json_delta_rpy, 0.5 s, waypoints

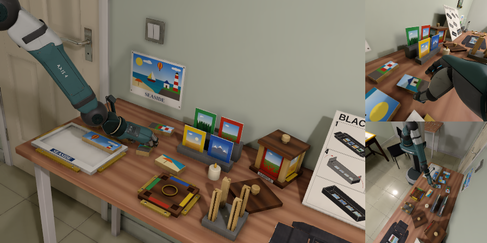R 390 579 47, -19 58 -79, 95 31 0, 41, tips 15 8 124, 15 85 126, 6 44 74. Base. Camera 928 -219 664, -40 78 -48, 86 50 11

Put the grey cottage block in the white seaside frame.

{"arm": {"position": {"x": 0.4, "y": -0.5, "z": -27.6}, "rotation": {"roll": -0.2, "pitch": 0.6, "yaw": -0.3}, "thumb": {"thumb_x": 0.0, "thumb_y": 0.1, "thumb_z": 0.0}, "index": {"index_x": 0.0, "index_y": -0.1, "index_z": 0.0}, "middle": {"middle_x": 0.0, "middle_y": 0.1, "middle_z": -0.3}}, "base": {"forward": 0.1, "left": 0.0, "turn_left": 0.1}}
